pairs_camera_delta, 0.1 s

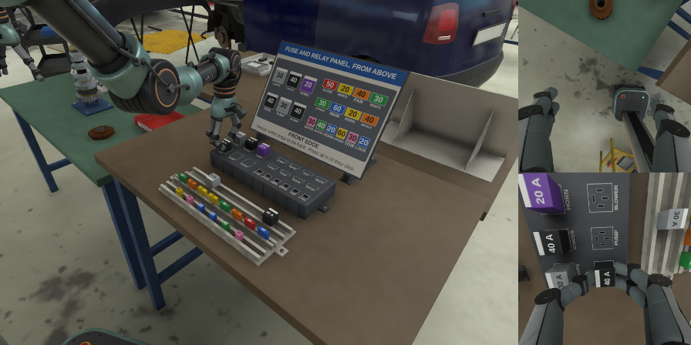R -102 -90 981, -5 83 56, -67 39 -63, 21, tips 0 -19 144, 12 19 146, -12 19 146. L -733 -302 1009, -1 81 59, 96 18 -23, 126, tips 0 75 145, 12 -74 147, -12 -74 147. Base. Camera 1442, 1 -81 -59

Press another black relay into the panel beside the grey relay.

R: position x=+0 y=-1 z=+0 rotation rx=-0.1 ry=+0.0 rz=+0.0 grip=-15 thumb thumb_x=+0 thumb_y=+31 thumb_z=-16 index index_x=+0 index_y=-24 index_z=-10 middle middle_x=+0 middle_y=-26 middle_z=-12 | L: position x=+1 y=-1 z=+1 rotation rx=+0.0 ry=+0.0 rz=+0.0 | base forward=+0 left=+0 turn_left=+0.0
